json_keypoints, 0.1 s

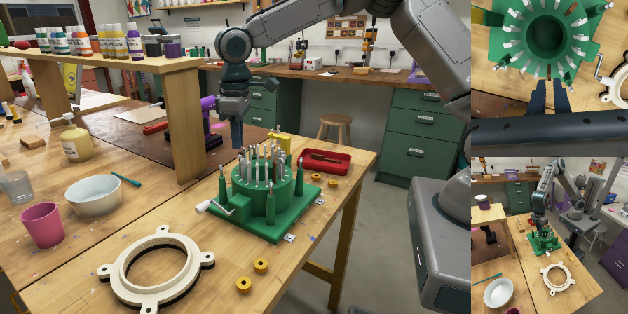R 585 77 1040, 0 0 -100, -16 99 0, 11. Camera 316 643 1312, 39 -80 -44, -91 -42 -4
{"arm": {"points": [585.3, 77.3, 1160.0, 587.2, 61.6, 1040.1, 582.2, 92.2, 1040.0]}}

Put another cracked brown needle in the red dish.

{"arm": {"points": [585.4, 77.3, 1153.9, 587.2, 61.6, 1033.9, 582.3, 92.2, 1033.9]}}
